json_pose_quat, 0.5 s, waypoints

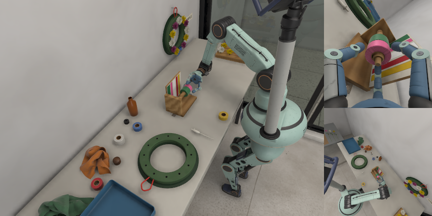R 424 51 944, 2 100 -7, 91 1 41, 62, tips 0 -39 146, 35 20 147, -33 19 147. Base. Camera -64 995 1805, 44 -57 -69, -84 -53 -9
{"arm": {"position": [0.424, 0.051, 0.944], "rotation": [0.364, -0.401, -0.612, -0.577], "gripper": 0.062, "thumb": [0.000, -0.039, 0.146], "index": [0.035, 0.020, 0.147], "middle": [-0.033, 0.019, 0.147]}, "base": [0.000, 0.000, 0.000]}

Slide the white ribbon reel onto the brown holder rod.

{"arm": {"position": [0.426, 0.030, 0.948], "gripper": 0.074, "thumb": [0.000, -0.046, 0.146], "index": [0.040, 0.022, 0.147], "middle": [-0.039, 0.023, 0.147]}}
